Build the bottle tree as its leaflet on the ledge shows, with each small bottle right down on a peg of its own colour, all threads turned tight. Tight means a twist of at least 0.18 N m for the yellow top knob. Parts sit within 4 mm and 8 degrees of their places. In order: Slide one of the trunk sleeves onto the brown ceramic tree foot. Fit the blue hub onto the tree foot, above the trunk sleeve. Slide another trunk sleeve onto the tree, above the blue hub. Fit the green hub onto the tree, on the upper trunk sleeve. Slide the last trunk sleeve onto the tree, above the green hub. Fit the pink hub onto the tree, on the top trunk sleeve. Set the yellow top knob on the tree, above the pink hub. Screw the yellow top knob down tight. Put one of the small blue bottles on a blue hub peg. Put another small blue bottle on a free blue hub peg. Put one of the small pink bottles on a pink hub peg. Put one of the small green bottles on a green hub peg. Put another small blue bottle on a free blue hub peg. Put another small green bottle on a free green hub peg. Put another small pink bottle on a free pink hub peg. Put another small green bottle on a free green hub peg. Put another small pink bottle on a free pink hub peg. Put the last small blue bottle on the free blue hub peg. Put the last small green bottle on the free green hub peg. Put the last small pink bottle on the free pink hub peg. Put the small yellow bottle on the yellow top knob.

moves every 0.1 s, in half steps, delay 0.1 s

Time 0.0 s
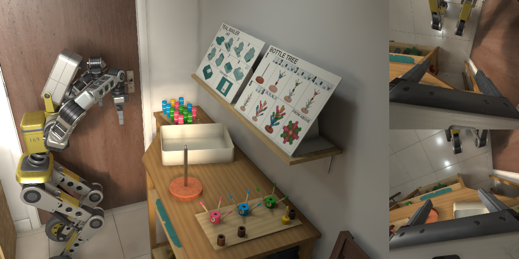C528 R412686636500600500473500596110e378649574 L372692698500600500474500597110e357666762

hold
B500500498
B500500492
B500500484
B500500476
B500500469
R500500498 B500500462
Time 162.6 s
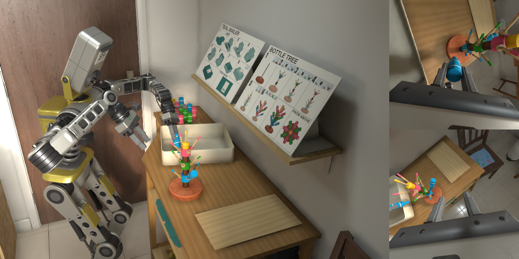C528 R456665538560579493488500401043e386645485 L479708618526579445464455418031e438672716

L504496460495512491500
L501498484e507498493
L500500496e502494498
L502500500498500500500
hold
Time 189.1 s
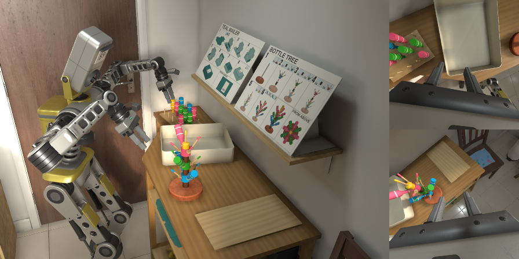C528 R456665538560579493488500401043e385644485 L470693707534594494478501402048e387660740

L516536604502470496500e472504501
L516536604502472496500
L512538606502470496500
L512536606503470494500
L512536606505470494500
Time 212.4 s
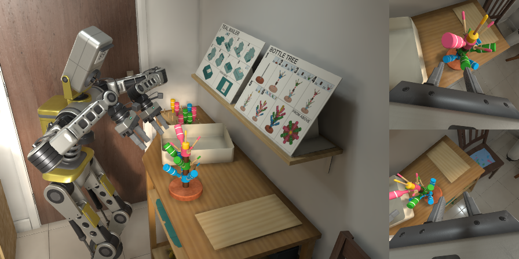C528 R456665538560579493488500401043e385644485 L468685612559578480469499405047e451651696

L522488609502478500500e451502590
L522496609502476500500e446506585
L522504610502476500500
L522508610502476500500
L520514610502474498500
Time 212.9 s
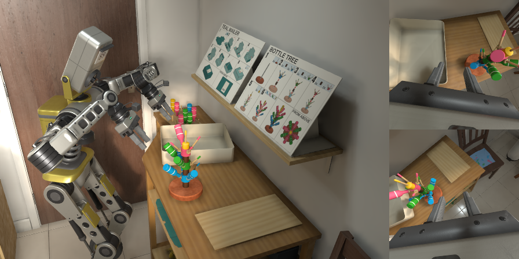C528 R456665538560579493488500401043e385644485 L474684642562578493489499401047e435654719

L518518610504472498500
L516522610504472498500
L514526610502470498500
L512530610502470498500
L510534607502470498500
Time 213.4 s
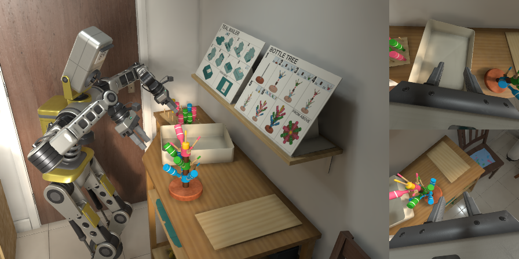C528 R456665538560579493488500401043e385644485 L479690672562578511515501401047e416661733

L508536607504468498500
L506536607504468498500
L504538607502468496500
L502540607502468496500
L498542606502468496500
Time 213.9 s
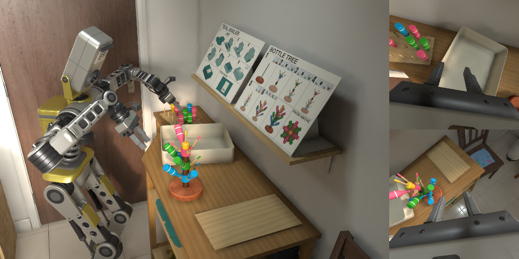C528 R456665538560579493488500401043e385644485 L480699698558576528541503409047e402663738

L496542604502468498500
L494542604502466498500
L492542604504466496500
L490540604504466496500
L488540603502466496500
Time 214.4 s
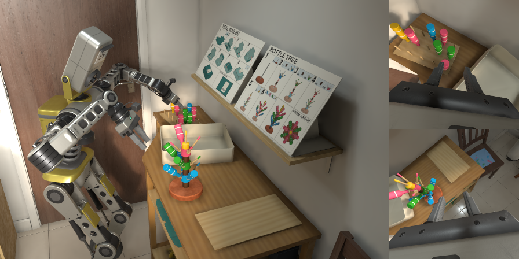C528 R456665538560579493488500401043e385644485 L479711729547573549569503428047e391663740

Re502500500 L484540605502466496500e488506501
L484538605502466496500
L484536603502466496500
L480538603502466498500
L481532595502468496500
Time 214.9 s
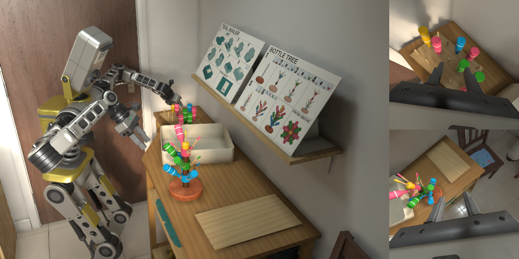C528 R456665538560579493488500401043e386645485 L475722758531571563589502454047e390664740

L482526583502472496500
L486518559502480498500
L491510537500488498500
L496504518
hold
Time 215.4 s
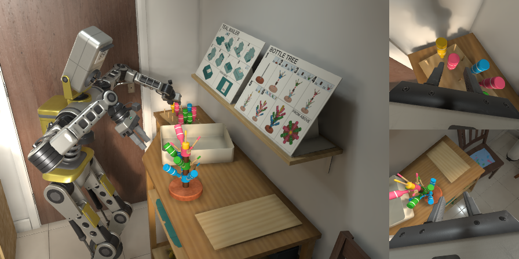C528 R456665538560579493488500401043e386645485 L471728775520570569596500472047e392664740

L500500498
hold
hold
hold
L501508508
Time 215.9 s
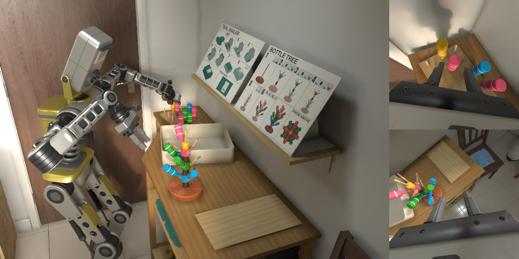C528 R456665538560579493488500401043e386645485 L471728775520570569596500472047e392664740

L504518516
L510530527
L511536535
L507532533
L504522522
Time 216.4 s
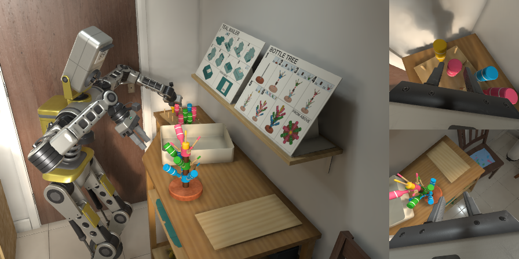C528 R456665538560579493488500401043e386645485 L473735783520570569596500472047e397666739

L503510510
hold
hold
L500500500502500500480
hold
hold
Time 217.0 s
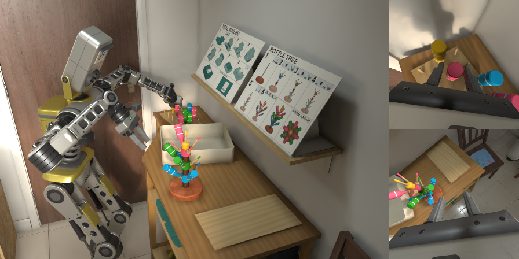C528 R456665538560579493488500401043e386645485 L474736784520569569596500472032e398666739

hold
L500498500
L500486500498500500494
L500470500
L500452500
L500440498
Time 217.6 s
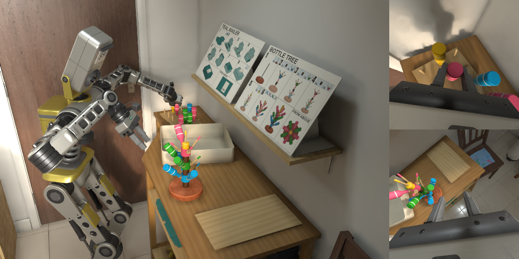C528 R456665538560579493488500401043e386645485 L474732784520570569596500472032e396665739

L500448496502504502500
L503462492504512502500
L504458480506522503500
L506444462508530503500
L505432442508534503500e453496504
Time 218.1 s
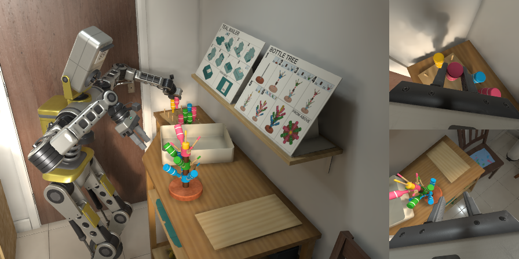C528 R456665538560579493488500401043e386645485 L474718780527568568592503461032e388663740

L507424426508534503500e458500502
L508422418508532503500e466502501
L508424414508532503500
L508428412508530503500
L506430410508528501500
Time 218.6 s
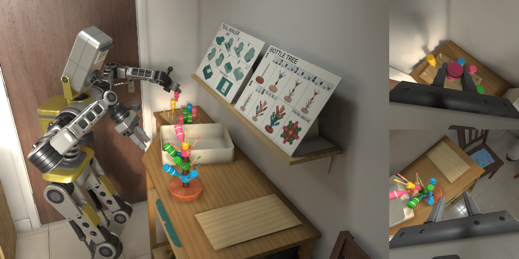C528 R456665538560579493488500401043e386645485 L476698760546564562575509435032e380663740

L509432408508528501500
L509434406508528501500
L509436404508528501500
L507438402508526501500
L507442400508526499500
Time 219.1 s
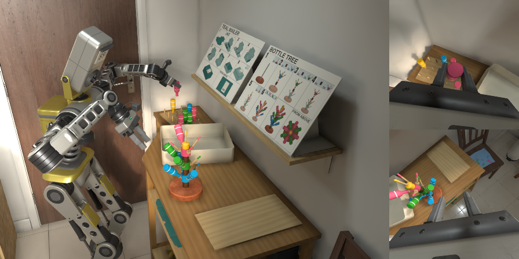C528 R456665538560579493488500401043e386645485 L478680734561560553556515419032e384662740

L509444398508528499500
L507446398508528499500
L508450396508528499500
L508452394508528499500
L506454392508530499500e576482479
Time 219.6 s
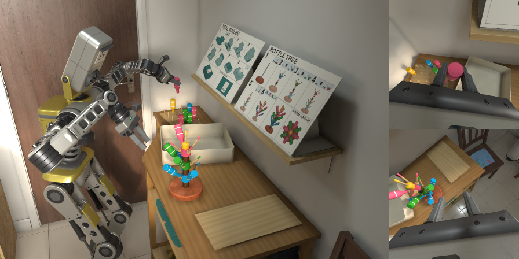C528 R456665538560579493488500401043e386645485 L479665706573555540534522408032e401661738

L506458390510530499500e579474475
L504462390510530499500
L504468388510530499500
L502470388510532499500
L503474386510532499500
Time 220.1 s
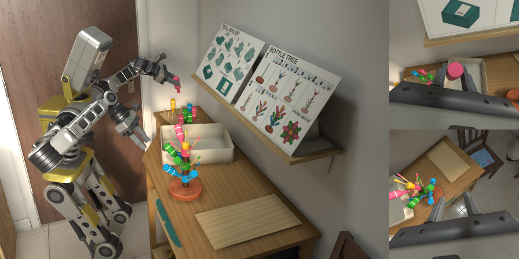C528 R456665538560579493488500401043e386645485 L480655676583551523507531405032e424653728

L501478384510532499500e565462444
L499486381510534497500e549452444
L497490383512534497500e546456440
L493496383512534497500e548468434
L493502381512536497500e547476430
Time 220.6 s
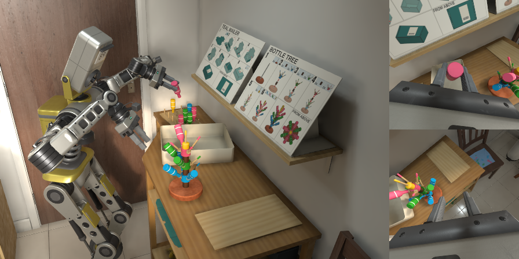C528 R456665538560579493488500401043e386645485 L480650644587548502479541411032e439642711

L491508383512536497500
L487514384512536499500
L484520386514536497500
L482526386514536497500
L478532388514536497500
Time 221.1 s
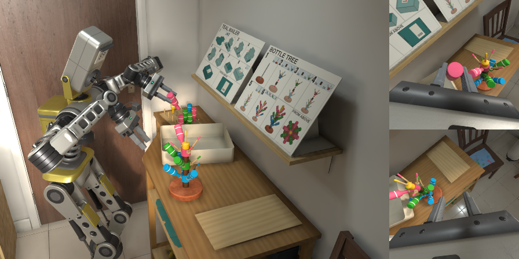C528 R456665538560579493488500401043e386645485 L477654613585548479453553429032e450640691

L476538391514536497500e521500430
L474542395514536499500
L471546399514534499500
L470548407514532499500
L471546419512528499500
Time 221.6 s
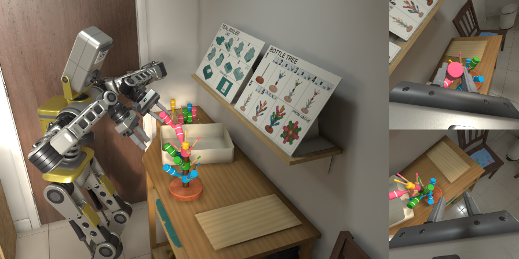C528 R456665538560579493488500401043e386645485 L470665584576551460435562456032e455642671

L479534444508522499500
L487522467504514498500
L493508485
hold
L500500500
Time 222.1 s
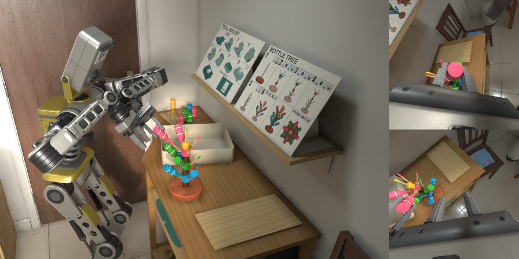C528 R456665538560579493488500401043e386645485 L465672572570553452430564469032e456644665

hold
hold
L504504502500504500500
L510512505498506498500
L519522510
L525532512
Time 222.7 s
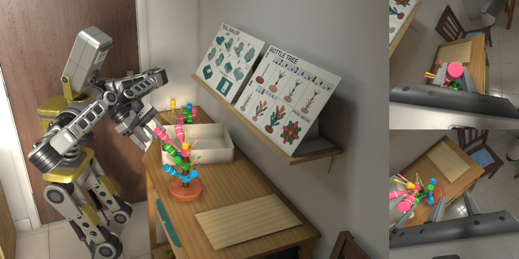C528 R456665538560579493488500401043e386645485 L467674573569552450430565470032e456645667

L531540513
L535542515
L527534513
L517522508500502500511
L510512505
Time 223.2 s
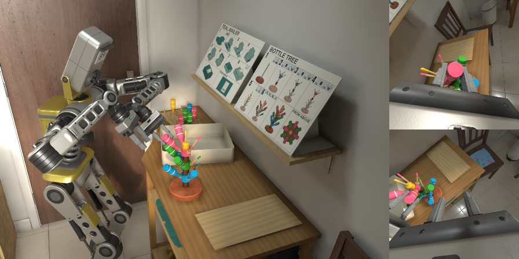C528 R456665538560579493488500401043e386645485 L474683576569552450430564470032e457652673

hold
hold
L498498500
L489492505e498486502
L479484514
L465474527
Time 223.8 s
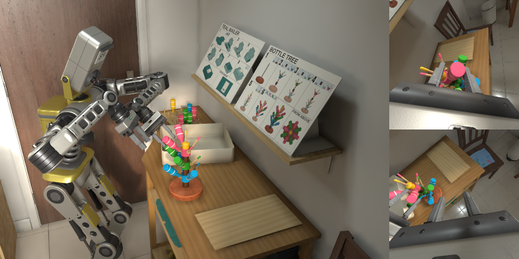C528 R456665538560579493488500401043e386644485 L474683578569552449430565471043e457651675

L456466536500498502505
L466464545500498504500
L481466554499498508500
L501466576499494510500
L513468594497492510500
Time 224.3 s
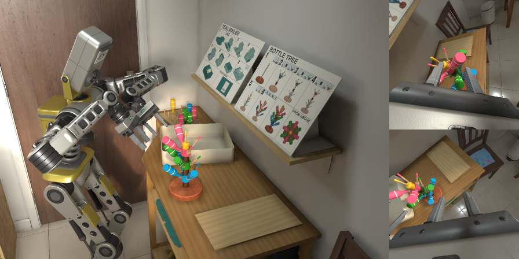C528 R456665538560579493488500401043e386645485 L466674590568554450428562469048e453647688

L520472604497492510500e449502614
L524476609497490510500e439508615
L524482611495490510500e428518610
L524490611495488508500
L524496611495488508500
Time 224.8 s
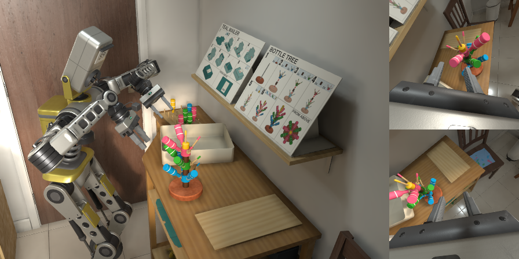C528 R456665538560579493488500401043e386645485 L471668616567558454426554461048e440649712

L524498611495488508500
L524504613495488508500
L524508613495486508500
L522514612493486507500
L520518612493486507500
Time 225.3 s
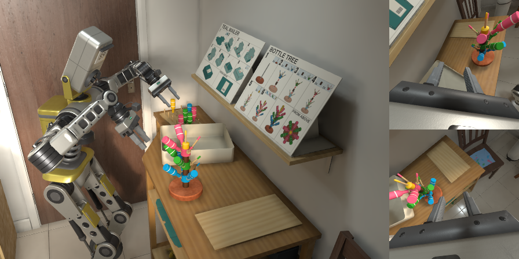C528 R456665538560579493488500401043e386645485 L478669649568561459427546449048e409659735

L516524612493486507500
L516528610493484507500
L514532610493484507500
L512536608493484507500e431512508
L510540607493484507500e441510505
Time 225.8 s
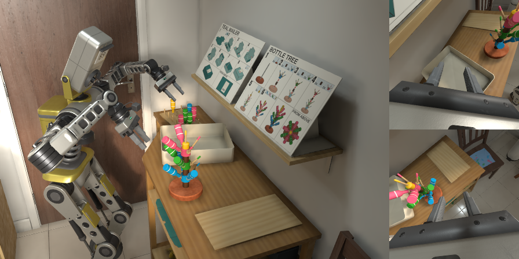C528 R456665538560579493488500401043e386645485 L482676679569563464432537437048e387663740

L510544605491484507500e450508501
L508546605491484507500e458504500
Re500500498 L506550603491482507500e466506497
L505554601491482507500e474506498
L503558599491482507500
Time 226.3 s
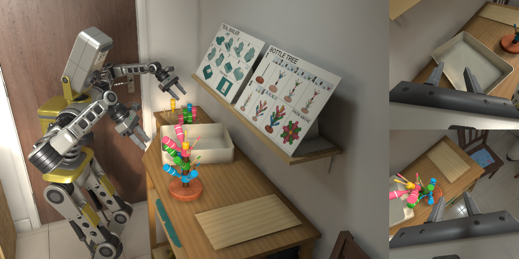C528 R456664538560579493488500401043e386645485 L484688708570565469441527424048e376665740

L499562596491482509500
L497564594489480509500
L497566592489480507500
L495570592489480507500
L494574588489480509500
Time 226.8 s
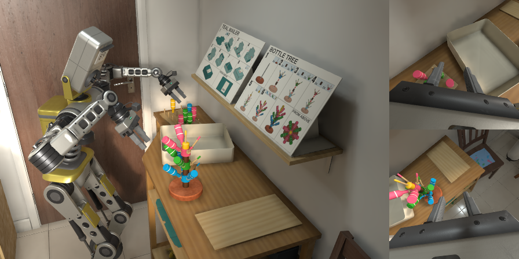C528 R456665538560579493488500401043e386645485 L484706734570567474453515413048e374665740

Re502500500 L492576584489480509500e518510502
L491572577489480509500e522510502
Re496494500 L490566567491482507500e522508504
L492550547493486505500
L495530528496490504500
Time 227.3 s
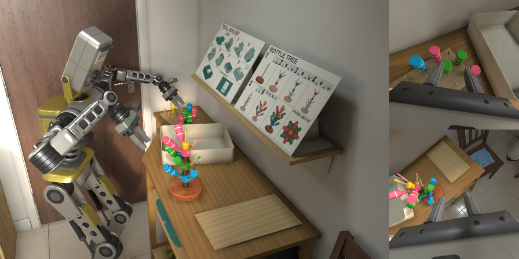C528 R456665538560579493488500401043e385644485 L482725754568570479469502405048e380667740

L497516514
hold
hold
hold
hold
L508506497
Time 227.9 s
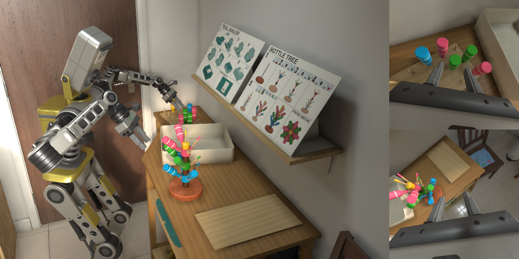C528 R456665538560579493488500401043e385644485 L481728757568571480472501404048e381667740

L516516496
L529530491
L537536491
L533532491
L521522494
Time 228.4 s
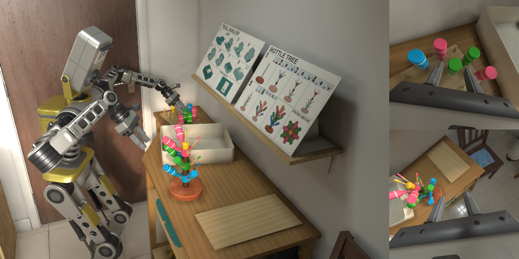C528 R456665538560579493488500401043e385644485 L488734755568571480472501404048e391666740

L508512497
hold
hold
L500500500500500500479
hold
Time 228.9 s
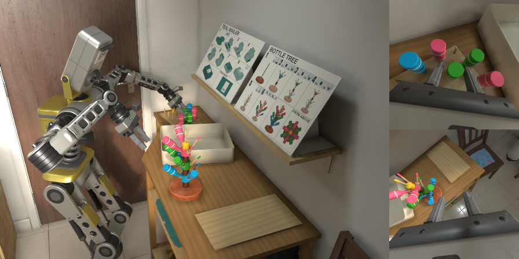C528 R456665538560579493488500401043e385644485 L490736754568571480472501404048e392666740

hold
hold
L500498500
L500488500498500500494
L500474500
L502452498
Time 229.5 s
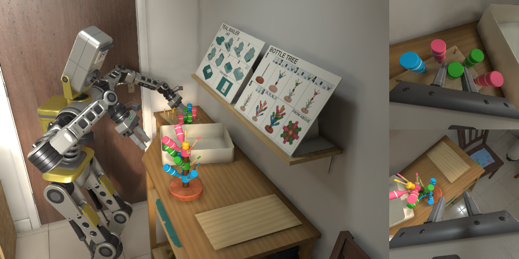C528 R456665538560579493488500401043e385644485 L490735754568570480472500404032e391666740

L500436498
L493438491500500504500
L482446482499500508500
L465448463501500512500
L451448445501500516500
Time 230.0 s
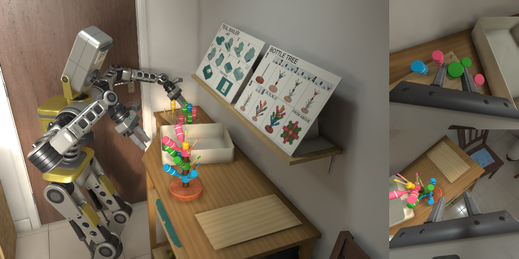C528 R456665538560579493488500401043e385644485 L487720751565573480472499404032e382666740

L448450431501500516500
L451456419499502514500e456500496
L458462410499502514500e468500497
L465466404499500514500e480496498
L475472401499500514500e500496500
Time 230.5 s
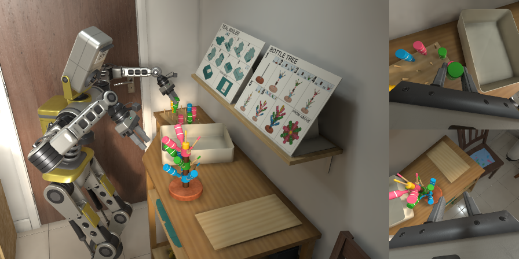C528 R456665538560579493488500401043e386645485 L475708733556581481472496404032e373665739

L485478398499502512500e520498502
L496482395499502512500
L504484396499500514500
L512488397499500514500
L518492397499500512500
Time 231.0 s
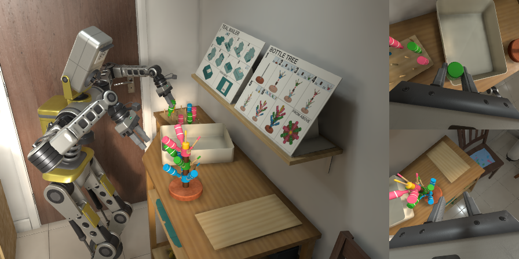C528 R456665538560579493488500401043e385644485 L472702703544588481473493404032e383663740

L522492398499500512500
L523490400499502512500
L517488405499502512500
L512488419499500512500
L505488442499500508500
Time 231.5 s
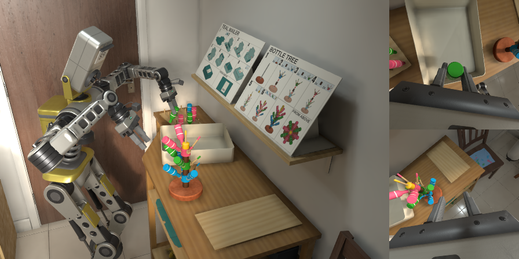C528 R456665538560579493488500401043e386644485 L477699677534592480473490404032e409662736

L501492464500500504500
L499494484500500502500
hold
L500500500
hold
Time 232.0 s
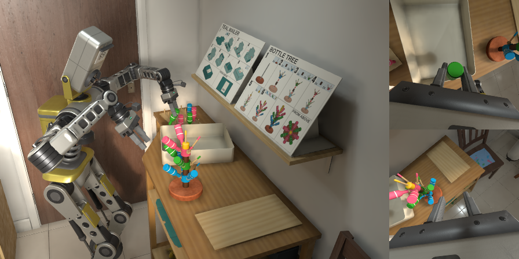C528 R456665538560579493488500401043e385644485 L478698670531593480473489404032e414662734

B500500499
B500500491
B500500475
R498500498 B500500457
L500500498 B500500444
R498500498 L500500498 B500500437
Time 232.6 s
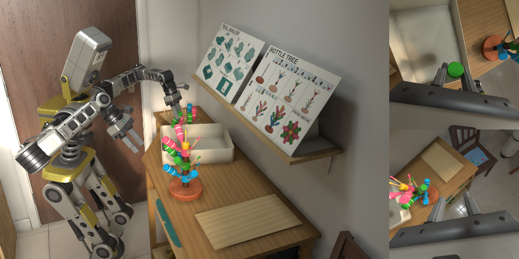C528 R449665530559579487479500402043e376645484 L482698659529593478465488407032e422662730

L500500498 B500500435
B500500438
B500500447
B500500461
B500500479
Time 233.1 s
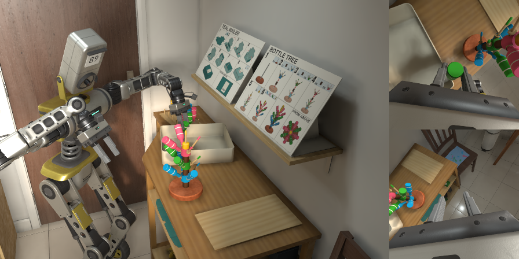C528 R427665512555579474457500410043e343645485 L490698630523593472444489418032e451662711

R502500502 L500498502
R504500502 L500498504
hold
hold
hold
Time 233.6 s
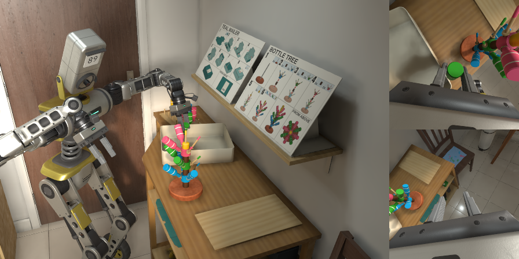C528 R427665512555579473456500410043e342644485 L490698630523593471443489418032e451662711

L505494492500500502500
L512486481498502504500
L523470466498502504500
L535456453497502506500
L539442443497500506500
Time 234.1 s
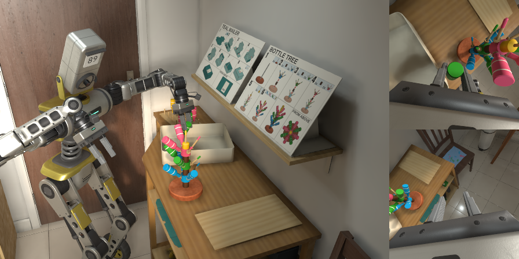C528 R426665512555579473456500410043e342644485 L495692623519593470443485419032e458660704

L542434440497500506500
L542430438499502506500
L540432433499502506500
L539436429501500506500
L535442425501500506500
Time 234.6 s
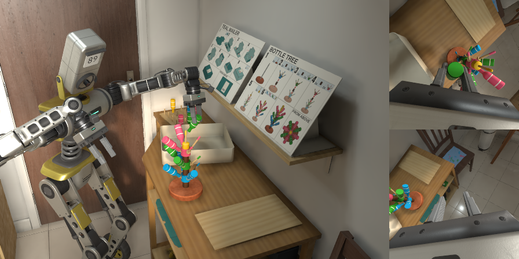C528 R426665512555579473456500410043e342644485 L506674605512594469443481420032e470652681

L533456421503500506500
L530474418505500507500
L527502422505500507500
L525530430505498507500
L525560442507498507500
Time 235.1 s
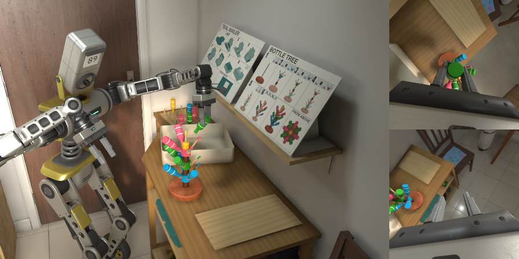C528 R426665512555579473456500410043e342644485 L513670584505596474444481419032e473646653

L527578452507498507500
L528582462508498505500
L524574474506498505500
L518552484504500502500
L513532493
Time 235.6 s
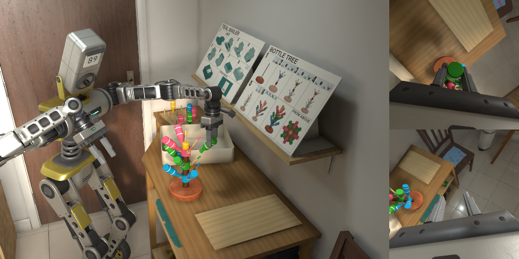C528 R427665512555579473456500410043e342644485 L520689575500598480446483418032e472652637

L506514497
hold
hold
hold
hold
L494504503500498502500
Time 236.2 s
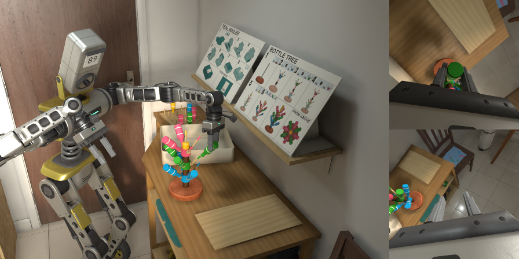C528 R426665512555579473456500410043e342644485 L521691574500598480446483418032e472653636

L487512507
L479524508
L475532512
L469540513
L467542513
